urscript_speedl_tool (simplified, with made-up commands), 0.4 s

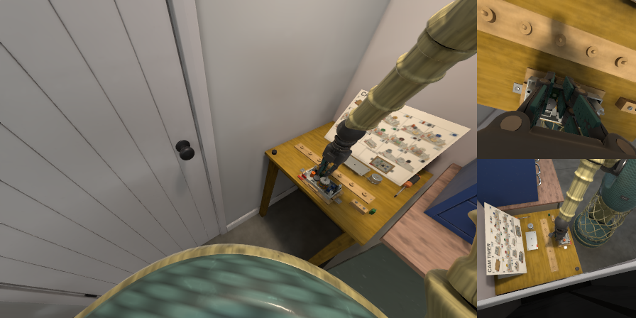R 400 565 472, 0 100 1, 54 1 -84, 18. Camera 1414, 0 72 70, 100 0 0

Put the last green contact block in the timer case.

speedl(in_tool([0.000, 0.002, -0.031, 0.00, 0.00, 0.00]), a=5)
rq_move(213)
